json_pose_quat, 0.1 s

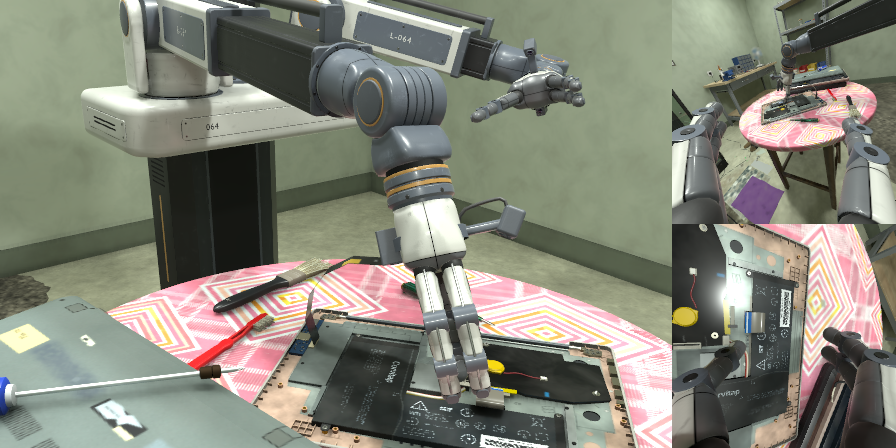R 836 -293 64, 49 -13 -86, 61 -65 44, 85, tips 0 -52 146, 12 50 147, -12 50 147. L 554 160 209, 47 -88 -7, -85 -43 -30, 126, tips 0 75 145, 12 -74 147, -12 -74 147. Camera 1139 -664 367, -74 58 -34, 61 79 0
{"right": {"position": [0.836, -0.293, 0.064], "rotation": [0.161, 0.886, 0.384, 0.206], "gripper": 0.085, "thumb": [0.000, -0.052, 0.146], "index": [0.012, 0.050, 0.147], "middle": [-0.012, 0.050, 0.147]}, "left": {"position": [0.554, 0.160, 0.209], "rotation": [0.257, 0.564, -0.467, 0.631], "gripper": 0.126, "thumb": [0.000, 0.075, 0.145], "index": [0.012, -0.074, 0.147], "middle": [-0.012, -0.074, 0.147]}}

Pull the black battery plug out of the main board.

{"right": {"position": [0.836, -0.294, 0.059], "gripper": 0.086, "thumb": [0.000, -0.051, 0.146]}}
